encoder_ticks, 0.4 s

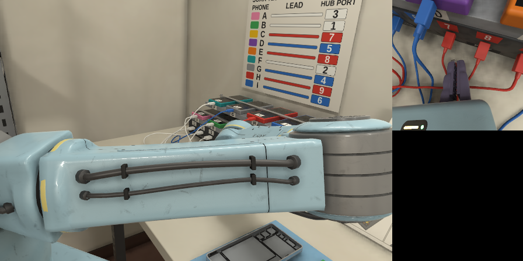R joints 74 83 73 115 55 -52 87, 612 -225 852, 74 -7 -67, -10 -100 0, 3. Torso joints 531. Base. Camera -95 -330 1213, 88 33 -34, 37 -93 3
2888,2990,2879,3351,2674,1451,3033,3,531,0,0,2048

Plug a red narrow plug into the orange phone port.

2885,2997,2870,3352,2659,1450,3044,17,529,0,0,2048
